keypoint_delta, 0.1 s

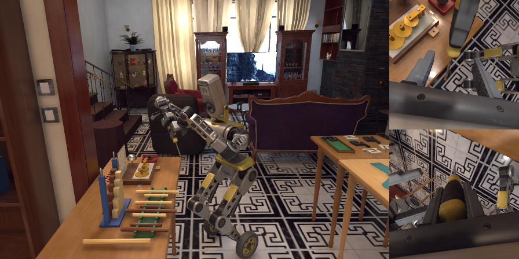R -137 513 1598, 31 81 -50, -38 59 72, 29. L -108 500 1546, -30 74 60, 87 -5 49, 60. Base. Camera 1553, -1 29 96, 100 2 0

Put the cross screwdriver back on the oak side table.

R500500500497505507504494493 L500499500500501500500501499
